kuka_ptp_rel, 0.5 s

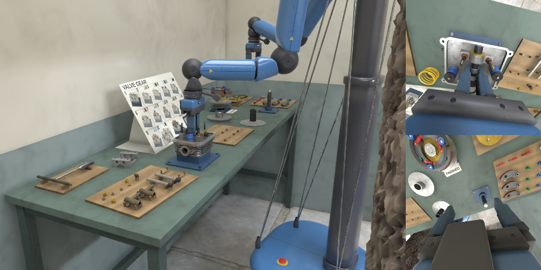R joints 20 28 81 0 -108 -20, 562 -394 265, 0 0 -100, 0 -100 0, 94. L joints 40 -3 94 0 -91 -29, 340 435 113, 0 0 -100, -19 98 0, 18. Torso joints 845. Base. Camera -434 1403 484, 57 -76 -30, -80 -60 0

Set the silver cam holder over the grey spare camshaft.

R: PTP_REL {A1 0.08, A2 -0.05, A3 0.08, A4 0.04, A5 -0.02, A6 -0.07}
L: PTP_REL {A1 -0.03, A2 -0.10, A3 0.82, A4 -0.01, A5 -0.67, A6 0.03}
L: GRIP(32.6)
